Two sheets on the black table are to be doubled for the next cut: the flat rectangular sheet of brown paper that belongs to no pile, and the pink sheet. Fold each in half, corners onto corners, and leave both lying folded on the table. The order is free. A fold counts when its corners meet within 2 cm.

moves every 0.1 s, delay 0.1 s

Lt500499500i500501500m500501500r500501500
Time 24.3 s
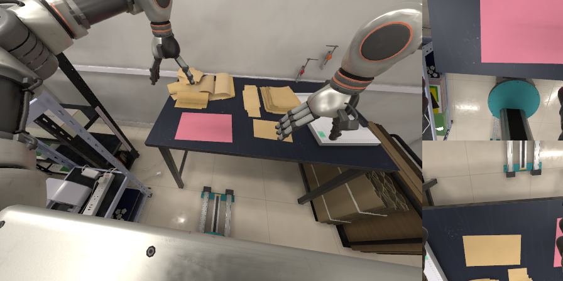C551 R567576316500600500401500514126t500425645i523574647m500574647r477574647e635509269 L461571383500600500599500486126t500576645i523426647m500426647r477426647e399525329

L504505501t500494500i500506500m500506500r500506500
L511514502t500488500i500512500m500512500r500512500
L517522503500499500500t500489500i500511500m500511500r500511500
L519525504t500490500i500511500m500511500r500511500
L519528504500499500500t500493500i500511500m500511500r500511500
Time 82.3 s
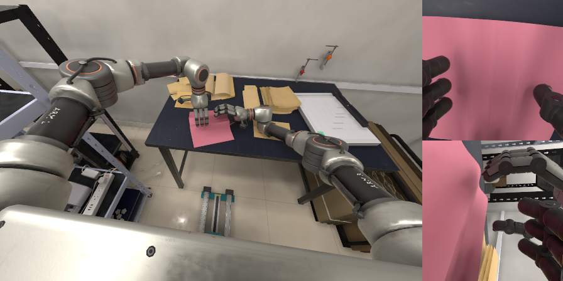C551 R507624385401510500490401500071t500451645i523533647m500539646r477533647e584592307 L485623386500600500484500599081t500550645i523451647m500452646r477451646e419550338

hold
hold
Ri500519500m500516500r500519500
Rm500514500r500517500
Ri500519500m500519499r500519500
Ri500517498m500514498r500517498
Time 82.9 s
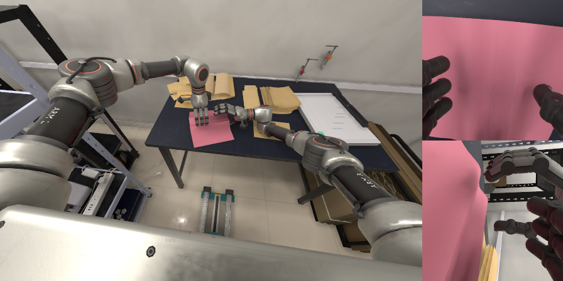C551 R507624385401510500490401500083t500451645i523548647m500551647r477547647e584592307 L485622386500600500484500599081t500550645i523451647m500452646r477451646e419549338

Ri500514498m500512499r500515498
Ri500512498m500509499r500512498
Ri500508499m500507499r500508499
Ri500506500m500507499r500506500
Ri500506500m500506499r500506500
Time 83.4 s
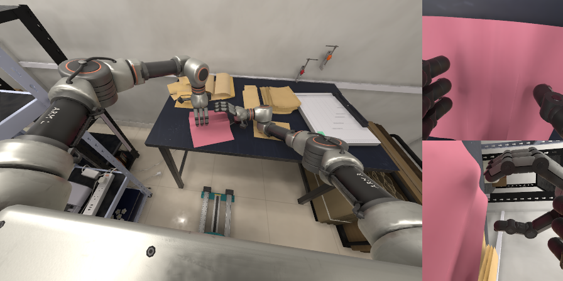C551 R507624385401510500490401500097t500452645i523565645m500566645r477565645e584592307 L485622386500600500484500599081t500550645i523451647m500452646r477451646e419549338

Ri500506500m500505500r500506500
Ri500506499m500505499r500506499
Rt500501500i500506499m500505499r500506499
Rt500502500i500507499m500506499r500507499 Lt500501500i500499500m500499500r500499500
Ri500506498m500505499r500506498 Lt500509500i500491500m500491500r500491500
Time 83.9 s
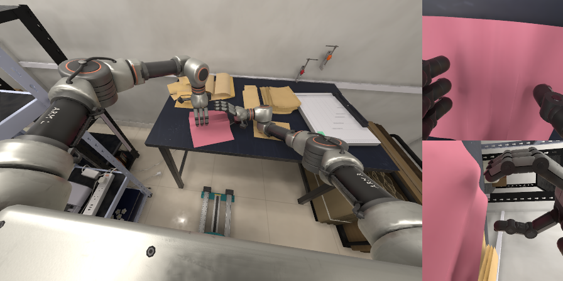C551 R507624385401510500490401500107t500451645i523576644m500576644r477576644e584592307 L485622386500600500484500599081t500550645i523451647m500452646r477451646e419549338

Rt500502500i500507498m500505499r500507498 Lt500526497i500477498m500473497r500478498
Ri500507497m500506498r500507497 Lt500542488i500457488m500460490r500462491
Rm500506498 Lt500540484i500459485m500462487r500458484
Rt500501499m500504498 Lt500531484i500474488m500472486r500474489
Lt500518487i500487491m500484490r500486491
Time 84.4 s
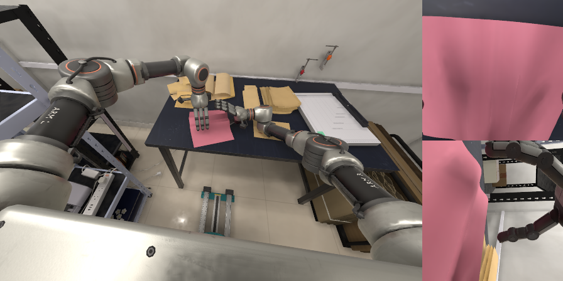C551 R507624385401510500490401500114t500453645i523585641m500585642r477585641e584592307 L485622386500600500484500599126t500584638i523413639m500414639r477416640e419549338

Rt500502499 Lt500510492i500492494m500491494r500491494
Rt500504499
Lt500503497m500499499r500496497
Rt500504499 Lm500501500
Rt500502499
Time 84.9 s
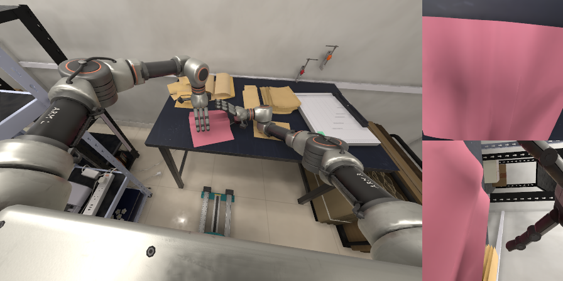C551 R507624385401510500490401500112t500457643i523586641m500586641r477586641e584592307 L485622386500600500484500599126t500602625i523397629m500397629r477398629e419549338

Rt500503498
L501504500
L503513500499499500500
L504522500
L504527500
